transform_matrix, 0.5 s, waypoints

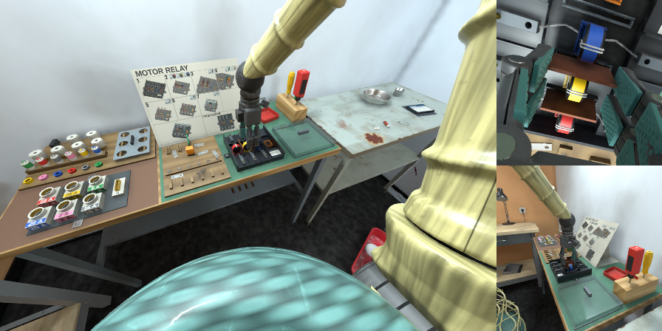R 639 -139 64, 0 0 -100, -99 -15 0, 59. Camera 127 -17 481, 66 -15 -74, -22 -98 0
matrix: 0.153 -0.988 0.004 0.639 -0.988 -0.153 0.000 -0.139 0.000 -0.004 -1.000 0.064; gripper: 0.059

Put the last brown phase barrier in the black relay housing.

matrix: 0.153 -0.988 0.004 0.638 -0.988 -0.153 0.004 -0.139 -0.003 -0.005 -1.000 0.050; gripper: 0.049
